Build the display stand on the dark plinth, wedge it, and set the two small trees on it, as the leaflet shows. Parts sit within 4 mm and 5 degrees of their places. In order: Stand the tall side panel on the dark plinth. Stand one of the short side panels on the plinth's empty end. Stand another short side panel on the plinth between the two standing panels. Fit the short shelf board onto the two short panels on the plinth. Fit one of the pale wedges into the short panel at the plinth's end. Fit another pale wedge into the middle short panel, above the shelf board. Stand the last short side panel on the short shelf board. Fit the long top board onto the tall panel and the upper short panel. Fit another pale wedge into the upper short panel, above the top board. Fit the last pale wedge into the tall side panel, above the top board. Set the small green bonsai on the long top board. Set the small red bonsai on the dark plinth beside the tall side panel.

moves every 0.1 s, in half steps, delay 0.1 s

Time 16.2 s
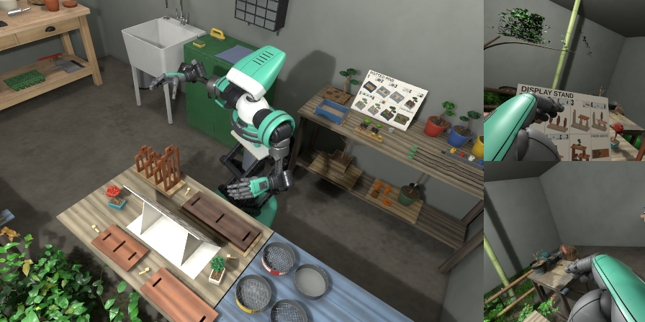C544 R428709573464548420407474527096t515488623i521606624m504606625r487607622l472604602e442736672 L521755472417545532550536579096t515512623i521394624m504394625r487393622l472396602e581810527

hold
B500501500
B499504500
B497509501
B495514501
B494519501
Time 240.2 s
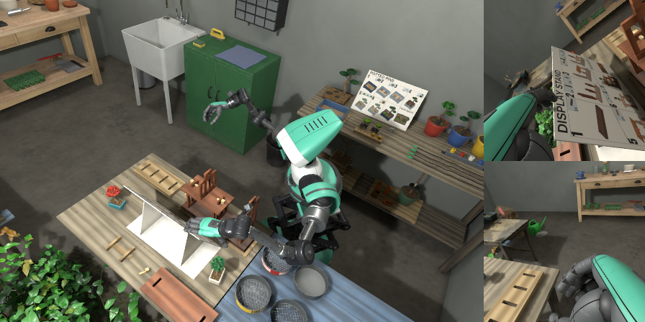C544 R483750576458572445418497558029t515525624i521569625m504569626r488570622l472572609e555782633 L493757407484598507589518457096t516530612i521376612m504375613r487376610l471380589e582769400

L473522466507462498500
L473522466509462499500
L473526466509460497500
L473530466509460497500
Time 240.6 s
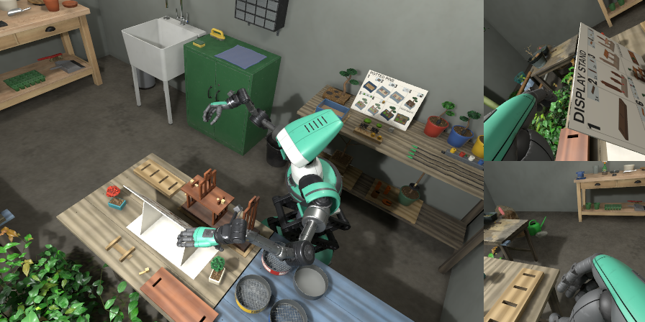C544 R483750576458572445418497558029t515525624i521569625m504569626r488570622l472572609e555782633 L487761400483598508597518484096t516530612i521376612m504375613r487376610l471380589e582770400

L473534466509462497500
L476536465509462499500
L476538465507462498500
L476544465508462496500
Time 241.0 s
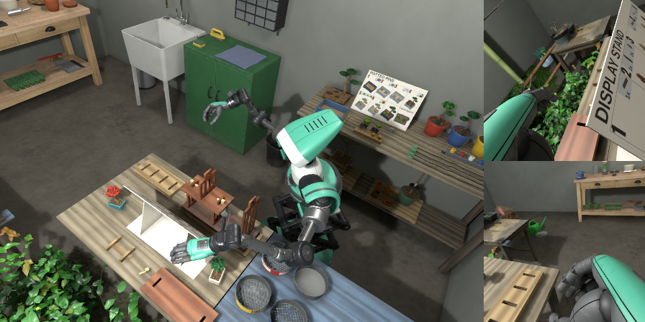C544 R483750576458572445418497558029t515525624i521569625m504569626r488570622l472572609e555782633 L482768393483598511598515512096t516530612i521376612m504375613r487376610l471380589e582772400

L476548465509462497500
L476554463509462499500
L478558463507462498500
L480562464508462496500
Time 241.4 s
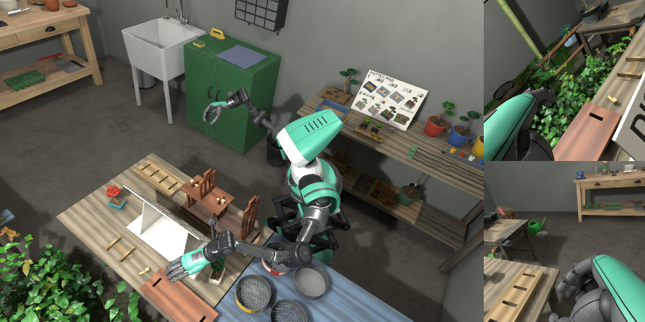C544 R483750576458572445418497558029t515525624i521569625m504569626r488570622l472572609e555782633 L477778385482598513591511539096t516530612i521376612m504375613r487376610l471380589e581775400

L482566465509462497500e494510504
L483574463509460497500
L485576461509462499500
L488578467507466498500
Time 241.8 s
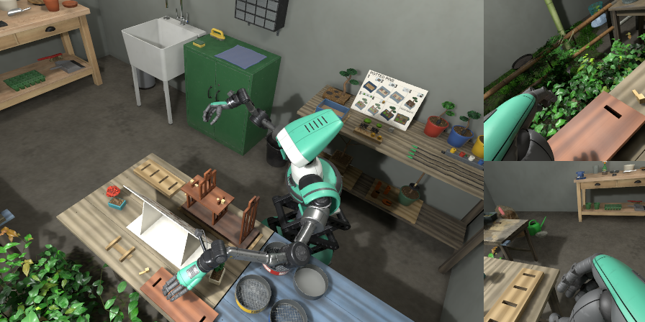C544 R483750576458572445418497558029t515525624i521569625m504569626r488570622l472572609e556782633 L472791378481597515578506563096t516530612i521376612m504375613r487376610l471380589e579777402

L489570469505470497500
L491558476505474497500
L496542482504482499500
L499524491502490501500
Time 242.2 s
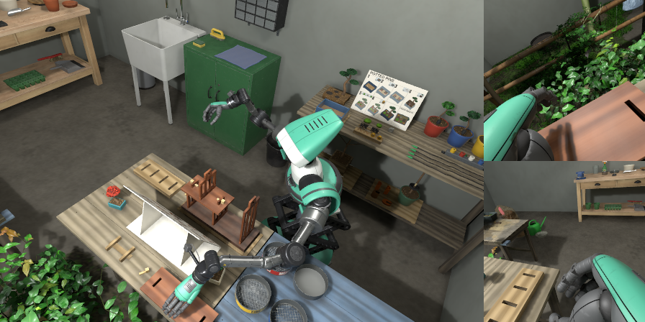C544 R483750576458572445418497558029t515525624i521569625m504569626r488570622l472572609e556782633 L470806371479597515562501578096t516530612i521376612m504375613r487376610l471380589e576781404

hold
hold
hold
hold
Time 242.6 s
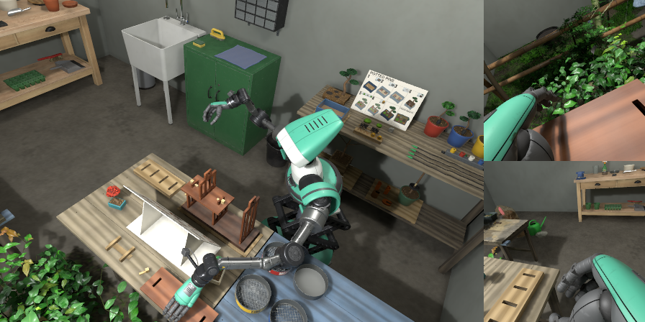C544 R483750576458572445418497558029t515525624i521569625m504569626r488570622l472572609e556782633 L470809370478596515558500581096t516530612i521376612m504375613r487376610l471380589e575782404

L491518501500502500500
L482536503500504500500
L482548504
L487540506
L496524505
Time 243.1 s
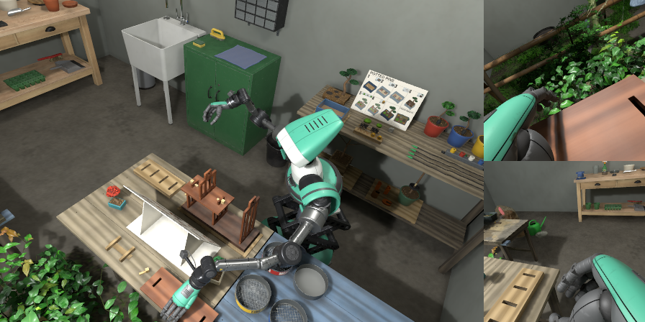C544 R483750576458572445418497558029t515525624i521569625m504569626r488570622l472572609e556782633 L467815371479596516560500580096t516530612i521376612m504375613r487376610l471380589e573784406

hold
hold
hold
Lt499499501i500503502m500503502r500502502l501503503
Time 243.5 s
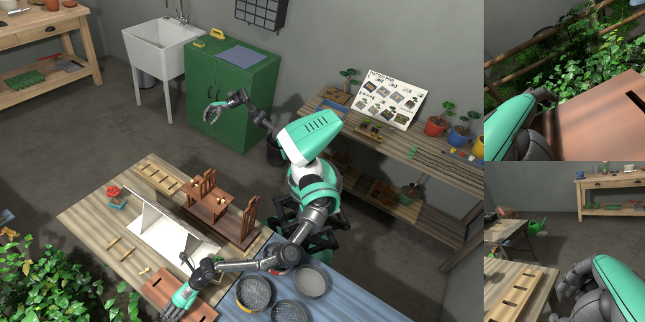C544 R483750576458572445418497558029t515525624i521569625m504569626r488570622l472572609e556782633 L466818371479596516560500580096t516530612i521376612m504375613r487376610l471380589e573785406

Lt499497503i500505504m500505504r500504504l501505505
Lm500505504r500504504
Lt500497502i500504503m500505504r500505504l500505504
Li500505503m500505503r500506504l500505504
Lt500498501i500505503m500505503r500507504l500505504
